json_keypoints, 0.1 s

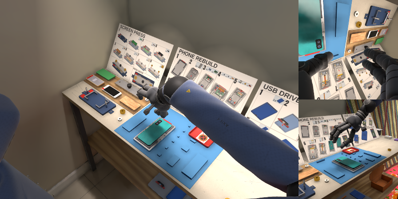R 683 96 153, 25 63 -73, -14 77 62, 70, tips 0 -47 177, 15 46 178, -15 46 178. Camera 146 -472 860, 51 55 -66, 72 -69 -1
{"arm": {"points": [653.0, 19.9, 240.5, 689.6, 61.3, 124.9, 677.0, 130.8, 181.0], "thumb": [0.0, -47.1, 176.6], "index": [15.2, 45.6, 178.3], "middle": [-15.2, 45.7, 178.3]}}

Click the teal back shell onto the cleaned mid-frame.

{"done": true}
